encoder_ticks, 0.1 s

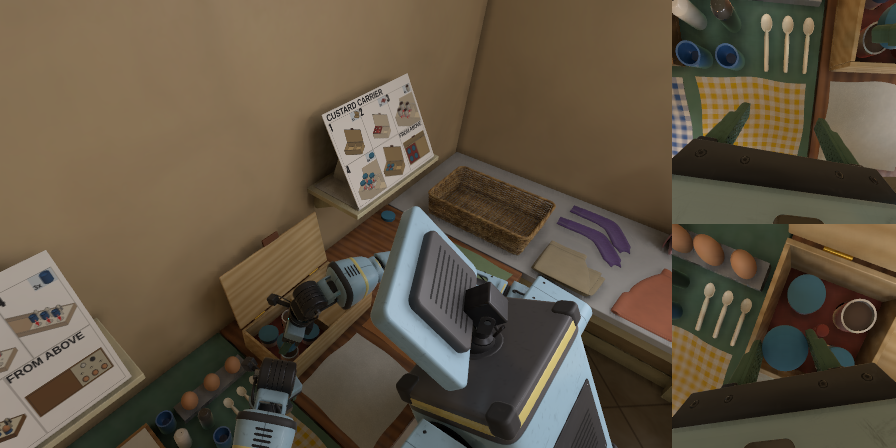R joints 128 -8 -92 64 -97 73 -141, 586 152 110, 31 21 -93, 57 -82 0, 59. L joints 112 69 -62 126 89 -98 45, 446 316 149, 21 -4 -98, -18 -98 0, 91. Torso joints 336. Base. Camera 15 581 1141, 51 -57 -65, -75 -67 0
3502,1955,998,2775,945,2874,443,59,3323,2837,1341,3485,3063,930,2563,91,336,0,0,2048

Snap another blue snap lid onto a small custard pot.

3500,1950,998,2768,944,2872,440,49,3323,2837,1341,3485,3063,931,2563,91,336,0,0,2048
